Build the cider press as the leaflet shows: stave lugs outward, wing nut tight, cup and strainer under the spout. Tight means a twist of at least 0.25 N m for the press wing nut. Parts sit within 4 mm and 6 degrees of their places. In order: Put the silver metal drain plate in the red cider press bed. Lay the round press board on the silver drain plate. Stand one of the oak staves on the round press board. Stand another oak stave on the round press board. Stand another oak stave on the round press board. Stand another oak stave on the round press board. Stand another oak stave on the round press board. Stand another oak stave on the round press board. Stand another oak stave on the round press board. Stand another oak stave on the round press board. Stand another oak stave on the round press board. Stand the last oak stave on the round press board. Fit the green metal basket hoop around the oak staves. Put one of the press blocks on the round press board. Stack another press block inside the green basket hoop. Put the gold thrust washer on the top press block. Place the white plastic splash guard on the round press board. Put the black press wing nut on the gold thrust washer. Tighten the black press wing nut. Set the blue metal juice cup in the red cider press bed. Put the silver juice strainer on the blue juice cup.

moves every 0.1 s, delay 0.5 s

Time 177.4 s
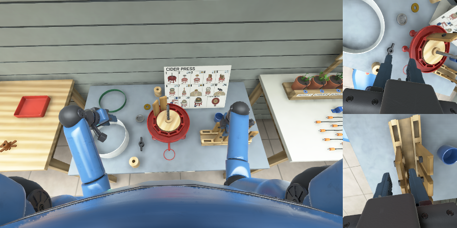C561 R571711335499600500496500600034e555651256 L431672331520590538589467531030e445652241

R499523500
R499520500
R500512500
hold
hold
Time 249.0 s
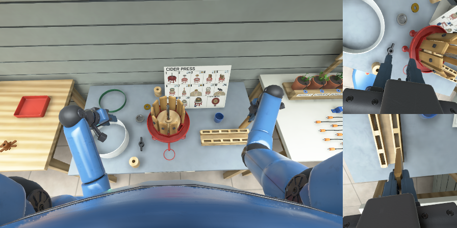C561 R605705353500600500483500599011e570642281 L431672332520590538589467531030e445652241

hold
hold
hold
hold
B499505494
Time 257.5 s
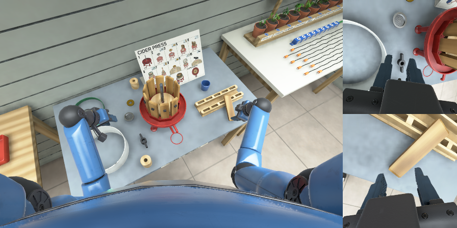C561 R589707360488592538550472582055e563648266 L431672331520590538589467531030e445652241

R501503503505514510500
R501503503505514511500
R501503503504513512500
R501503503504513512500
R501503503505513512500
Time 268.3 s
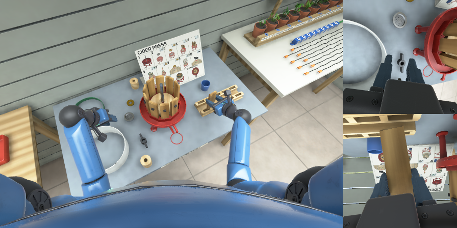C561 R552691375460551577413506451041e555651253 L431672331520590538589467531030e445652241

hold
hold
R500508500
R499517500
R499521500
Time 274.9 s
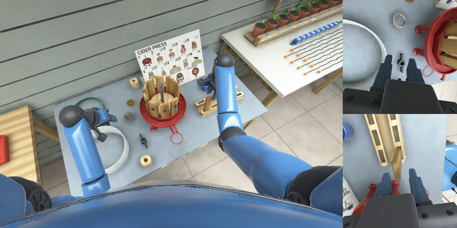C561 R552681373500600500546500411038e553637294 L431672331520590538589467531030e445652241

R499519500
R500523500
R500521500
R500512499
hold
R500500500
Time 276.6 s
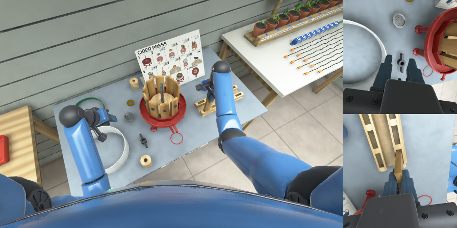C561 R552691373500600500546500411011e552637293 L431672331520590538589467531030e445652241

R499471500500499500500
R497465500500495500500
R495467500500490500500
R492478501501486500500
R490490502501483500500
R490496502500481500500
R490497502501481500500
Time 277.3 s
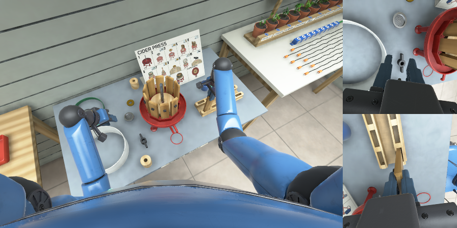C561 R552683373500600500548500412011e552637294 L431672331520590538589467531030e445652241

R490497501501481500500
R490496501501481500500
R490495501501481499500
R490496501501481499500
R490496502502482500500
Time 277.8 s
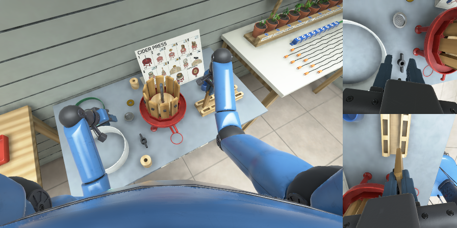C561 R547675374500600501572501430011e550636295 L431672331520590538589467531030e445652241

R490496502502482500500
R490496501501481499500
R490496501501481499500
R491496501501484499500
R493497501501487500500
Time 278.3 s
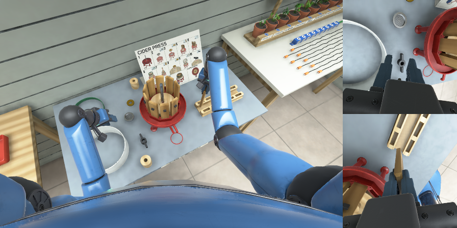C561 R542673375500600504592502461011e548635296 L431672331520590538589467531030e445652241

R496498500500492500500
hold
hold
hold
B496500494
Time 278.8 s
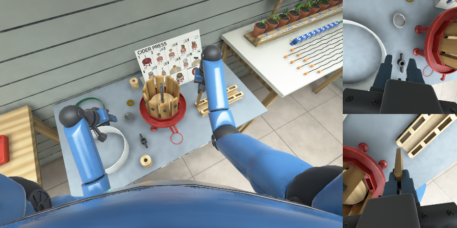C561 R536671375500600506600501493011e546635296 L431672331520590538589467531030e445652241

B486502480
B474505464
B466507455
B466507456
B474505467
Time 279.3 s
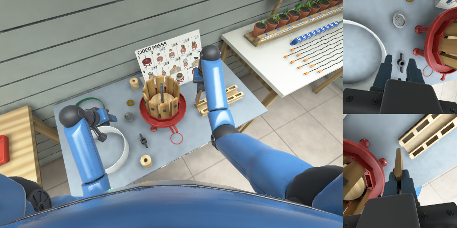C561 R536671375499600506600501497011e546635295 L431673331520590538589467531030e445652240

B488503484
hold
hold
hold
hold
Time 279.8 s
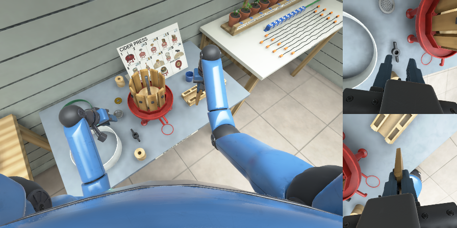C560 R535670377499600507600501497011e545635299 L431672333520590539589467531030e444652244

hold
hold
hold
hold
hold
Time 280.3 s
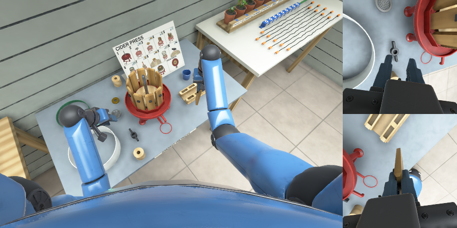C561 R536672375499600505600501497011e546635294 L431673331520590538589467531030e445651239

R498499501500495500500
R496497499500489499500
R494496499500485499500
R493496501500482499500
R493497502500481499500
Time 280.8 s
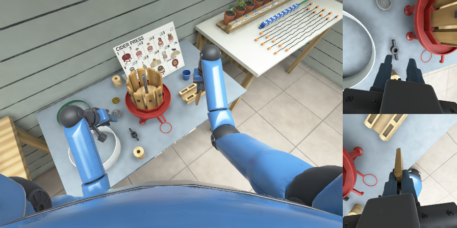C561 R536671375499600506600501497011e546635295 L431673331520590538589467531030e445652240

R493498502500482499500
R492497501500482499500
R492496501500481499500
R493497501500481499500
R493497501500482499500
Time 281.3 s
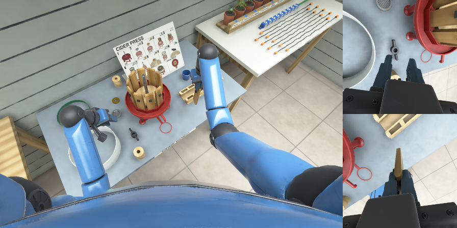C561 R533670376499600505597499522011e545634297 L431672332520590538589467531030e445652241

R493497501500482499500
R493497501500481499500
R493497501500481499500
R493497501500482500500
R493497501500482500500
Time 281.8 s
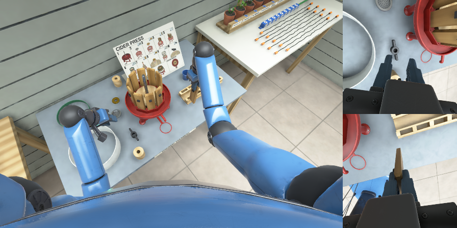C561 R528668377499600505582498558011e543633299 L431672332520590538589467531030e445652241

R493496501501481499500
R492496502501481499500
R492497502500482499500
R493497501500482499500
R493497501500482499500
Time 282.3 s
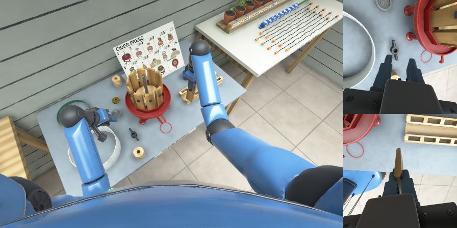C561 R525667377499600505556497583011e541631300 L431672331520590538589467531030e445652241

R493497501500481499500
R493497501500481499500
R493497501500482499500
R492497501500482499500
R492496501500481499500
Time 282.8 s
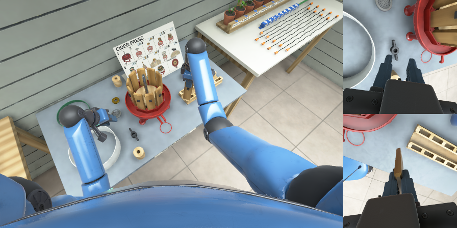C561 R520666378499600505524495597011e539630301 L431672331520590538589467531030e445652241

R493496501500481500500
R493497501500482500500
R493497501500482499500
R492497501500482499500
R491496501500482499500
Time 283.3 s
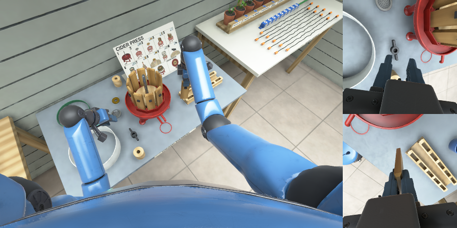C561 R516664379499600504488495599011e537628303 L431672331520590538589467531030e445652241

R490496502500481499500
R491496501500481500500
R491496501500482500500
R490495501500482499500
R488495501500481499500
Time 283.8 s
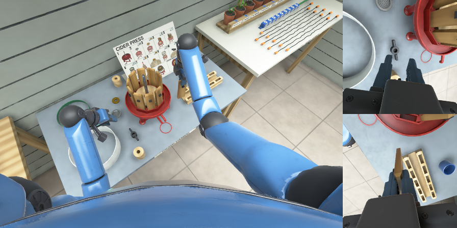C561 R512663380499600504457496590011e535627304 L431672331520590538589467531030e445652241

R488496501500481499500
R487495501500482500500
R486494501500482500500
R486494500500481499500
R485494500499481499500
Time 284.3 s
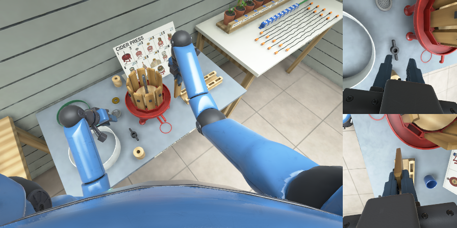C561 R506660380499600503426497567011e532624306 L431672331520590538589467531030e445652241

R484493501499482500500
R482493501499482500500
R481493500499481500500
R480494500499482499500
R483500500500486500500
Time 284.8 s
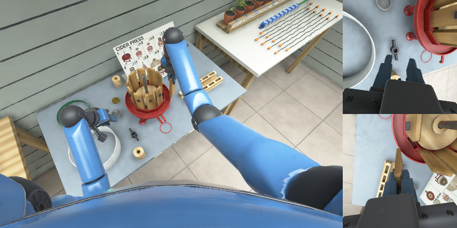C561 R499658381500600502407499537011e527620308 L431672331520590538589467531030e445652241

R487507500500490500500
R493506500500494500500
hold
R501500500
hold
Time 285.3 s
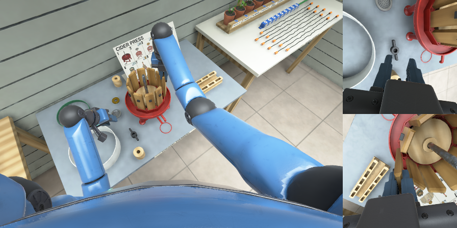C561 R489655381500600500400500505011e522614310 L431672331520590538589467531030e445652241

hold
hold
R499499499
hold
hold
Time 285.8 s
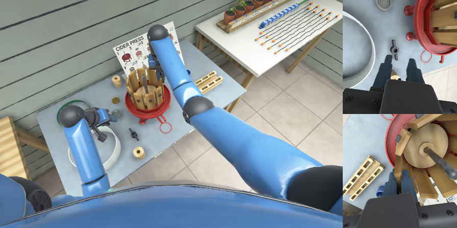C561 R487657381500600500400500499011e521614310 L431672331520590538589467531030e445652241

hold
R501500498
R502503497
R501509498499500500500
R500515500
R500518500
R500519499
R500511499
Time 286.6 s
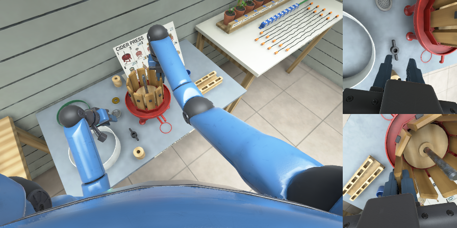C561 R487657381500600500400500499011e521615310 L431672331520590538589467531030e445652241

hold
hold
hold
hold
R500500499500500500519
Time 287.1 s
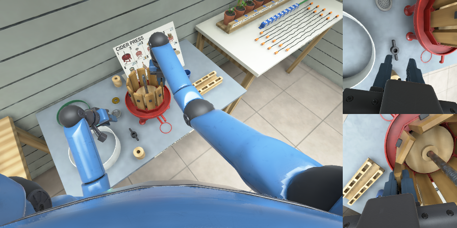C561 R487666381500600500400500499011e522616309 L431672331520590538589467531030e445652240

hold
hold
hold
hold
hold
hold
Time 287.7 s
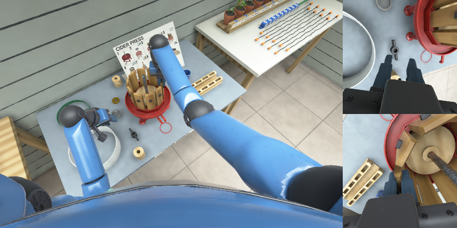C561 R487666380500600500400500499012e522616309 L431672331520590538589467531030e445652241

hold
hold
hold
R500485500 L490504503499504503500
R502472500500501500540 L480509507498509505500
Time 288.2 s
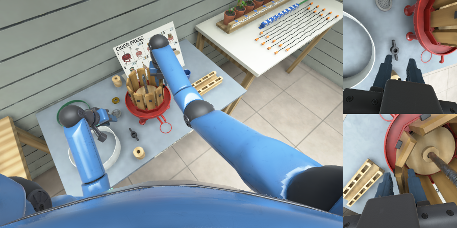C561 R487666380500600500400500499030e522616309 L431672331520590538589467531030e445652241

R513474498502506503540 L472513511498512507500
R524484494504511507540 L468515513497514509500
R530494490505514509540 L466516513497516509500
R531501488504516510534 L466515513496516508500
R528508482502516510500 L467515513496515508500
R524513475500516510500 L466515513496515508500
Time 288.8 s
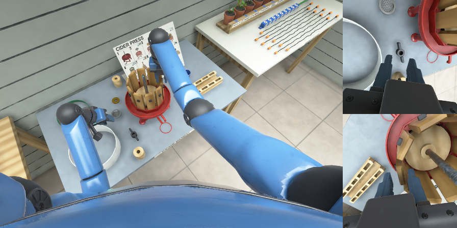C561 R490658380498600502400498503030e523617309 L424676334518592534594473521030e443651246

R520517470498516510500 L465516512496516508500
R517519467497516510500 L465516512496516507500
R515521465496516509500 L466515513496516507500
R514522464495516509500 L466515513496516507500
R512520466495514508500 L466515513495516506500
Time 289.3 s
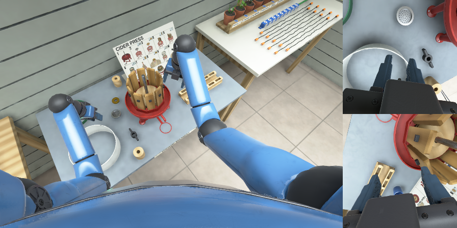C561 R504659372481598511407479531076e537634295 L405685342513597522599489493030e434649261

R510517471495511507500 L466515513495516505500
R505510483497506504500 L466515513495516505500
L466515513495516505500
L470513512495514504500
L476510510496511503500
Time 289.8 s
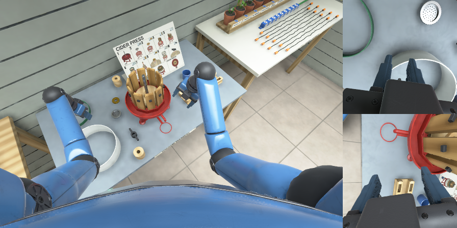C561 R513670353468594512425467558076e546646274 L386694349507599511593498463030e424642275

L487505506498506502500
L496501501500502502500
hold
L501499499
R500500500
